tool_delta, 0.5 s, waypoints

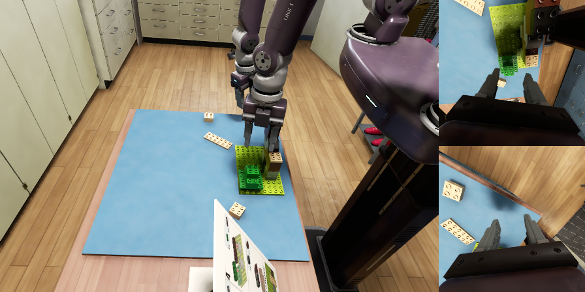R 132 519 784, 16 98 9, 75 -18 64, 51. L 135 459 503, 5 100 -9, 96 -7 -26, 52. Base. Camera 1495, 5 69 72, 100 -7 0

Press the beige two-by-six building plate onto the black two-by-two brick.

R496346502526512468500 L383479583507507534500 B500500500
